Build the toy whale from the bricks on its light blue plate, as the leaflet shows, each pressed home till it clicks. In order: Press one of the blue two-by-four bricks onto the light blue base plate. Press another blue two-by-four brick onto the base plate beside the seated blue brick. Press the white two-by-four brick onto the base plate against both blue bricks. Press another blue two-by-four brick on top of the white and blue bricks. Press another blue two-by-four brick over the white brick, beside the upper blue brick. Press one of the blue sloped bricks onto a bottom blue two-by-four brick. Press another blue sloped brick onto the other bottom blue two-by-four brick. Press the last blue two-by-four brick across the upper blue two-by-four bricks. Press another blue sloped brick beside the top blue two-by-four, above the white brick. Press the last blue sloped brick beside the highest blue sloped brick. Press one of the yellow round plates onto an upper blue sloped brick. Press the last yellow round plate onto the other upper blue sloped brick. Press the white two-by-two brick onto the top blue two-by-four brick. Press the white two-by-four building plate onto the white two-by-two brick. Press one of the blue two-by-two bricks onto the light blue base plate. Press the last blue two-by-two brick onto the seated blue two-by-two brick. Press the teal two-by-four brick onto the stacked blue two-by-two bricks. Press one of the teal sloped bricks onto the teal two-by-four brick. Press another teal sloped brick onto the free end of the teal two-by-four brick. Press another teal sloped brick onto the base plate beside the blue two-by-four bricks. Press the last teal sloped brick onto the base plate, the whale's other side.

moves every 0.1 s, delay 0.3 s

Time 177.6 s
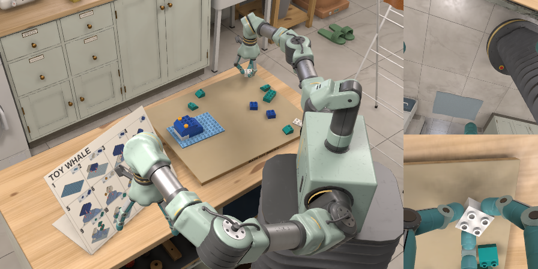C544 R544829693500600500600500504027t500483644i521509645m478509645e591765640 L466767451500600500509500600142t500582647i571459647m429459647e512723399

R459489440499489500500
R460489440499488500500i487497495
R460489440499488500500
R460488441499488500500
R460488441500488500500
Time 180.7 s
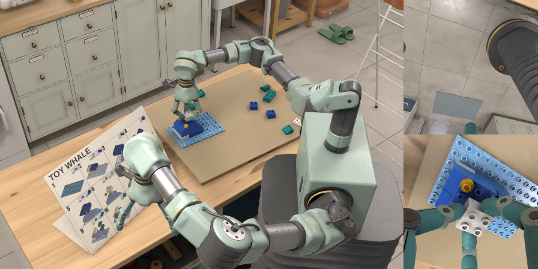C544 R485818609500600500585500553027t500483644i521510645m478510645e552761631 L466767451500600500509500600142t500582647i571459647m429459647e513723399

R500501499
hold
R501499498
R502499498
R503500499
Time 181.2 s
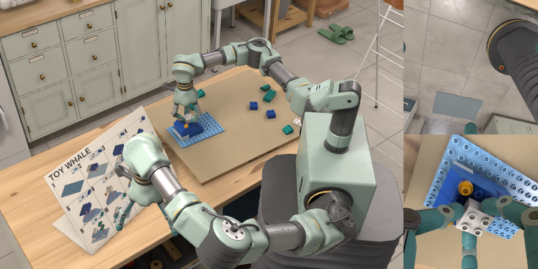C544 R485821609503600501586496551027t500483644i521510645m478510645e550762630 L466767451500600500509500600142t500582647i571459647m429459647e513723399

Ri486498495
R502500500m513497495
R501501500
hold
hold
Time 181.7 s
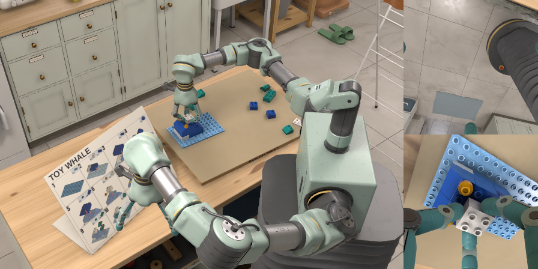C544 R485821609503600501586497551027t500483644i521510645m479510645e551762630 L466767451500600500509500600142t500582647i571459647m429459647e513723399

hold
R501500499t500502499i490498496m510497496
R500500499t500501500i496499499m504499499
Rt500499500i501500500m499500500
R500499499t500497500i502501500m498501500
R500499498t500496500i503502500m498502500
R499497498t500495500i503502500m497502500
R500495498t500490502i505504501m494505501
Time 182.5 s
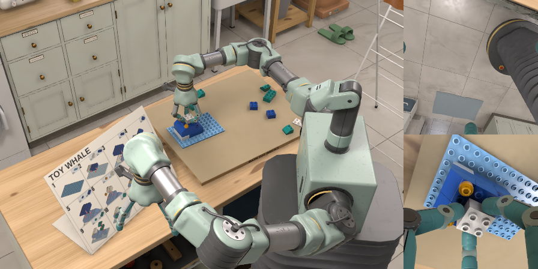C544 R485821609503600501586496551030t500482644i523510645m477511645e550762630 L466767451500600500509500600142t500582647i571459647m429459647e512723399

R501492499t500490502i504504501m496504501
R502485499499500501500t500492502i503504501
R502479500498500504500t500495501
R504478502495500509500
R506481504493500513500
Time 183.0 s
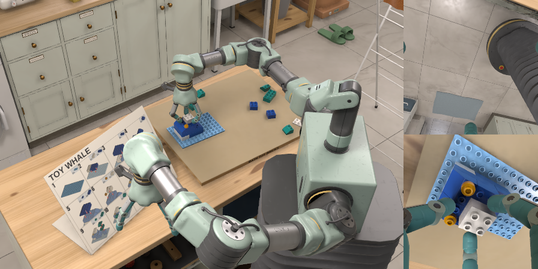C544 R484819608503600501586497551047t500469646i528515646m472516646e550761630 L466767451500600500509500600142t500582647i571459647m429459647e513723399

R506488503494500510500
hold
R501498499
hold
hold
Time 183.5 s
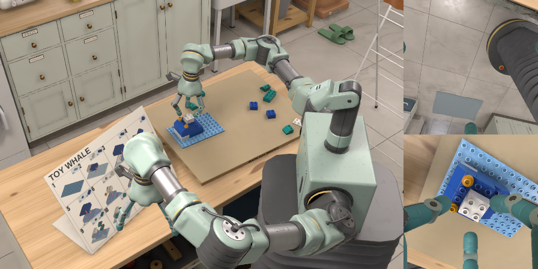C544 R486813609490599494585512551049t500468646i528516647m472516646e559761634 L467767451500600500509500600142t500582647i571459647m429459647e513723399

R501499499500507500500t500503500i496498500m503499500
R501500499500514501500t500511500i490494500m510495500
R501500499500520501500i490494500
R501501498500521500500t500511500i489494500m510494500
R501500498500521500500t500506500i495498500m505497500
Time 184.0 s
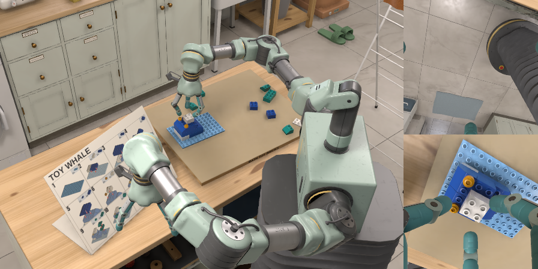C544 R485813610489599495590512542036t500474646i523513647m477514647e559761634 L466767451500600500509500600142t500582647i571459647m429459647e512723399

R501500498500521500500t500507497i490494495m510494495
R500500499500521500500t500502500i497498500m502498500
R501501499500521500500t500503501i498499501m502499501
R501501499500520500500t500501502
R501501498500520500500t500504498i494496497m506497497
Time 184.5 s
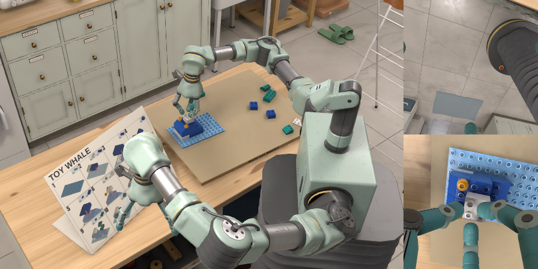C544 R485814609488599498598512515013t500484645i512507645m487507644e559762634 L466767451500600500509500600142t500582647i571459647m429459647e512723399

R501500498500520500500t500515492i480489487m519489488
R501501498501520500500t500503499i496498498m504498498
R501502498501514500500t500506498i493496496m507496497
R501503499t500500501i499500500m500500501
R501504499t500495503i506504504m495503504
